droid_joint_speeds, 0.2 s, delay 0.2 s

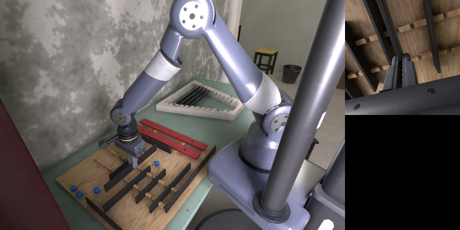R joints -50 48 89 0 42 123, 353 351 77, 0 0 -100, 96 29 0, 5. Torso joints 529. Base. Camera -171 535 615, 70 -49 -53, -59 -81 -3

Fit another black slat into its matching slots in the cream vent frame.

[0.38, -0.32, 0.39, -0.07, -0.18, -0.34, 1.00, 0.000, 0.000, 0.000, 0.00]
